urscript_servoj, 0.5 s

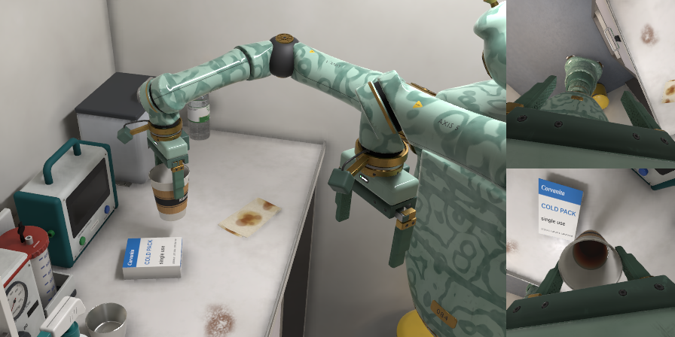R joints 123 73 -124 83 130 -101 39, 453 -527 154, 0 0 -100, 0 -100 0, 81. L joints 133 10 -96 99 159 -103 118, 348 -21 324, 0 0 -100, 0 -100 0, 110. Torso joints 369. Camera 834 456 860, -43 -72 -54, -86 51 1
servoj([2.1507, 1.2718, -2.1582, 1.4428, 2.2695, -1.7667, 0.6722]) # right
rq_move(68) # right
servoj([2.3255, 0.1674, -1.6775, 1.7298, 2.7771, -1.8027, 2.0655]) # left
rq_move(0) # left
set_torso([0.369])

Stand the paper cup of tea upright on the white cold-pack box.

servoj([2.0110, 1.0148, -2.1123, 1.2680, 2.3144, -1.6570, 0.6839]) # right
rq_move(71) # right
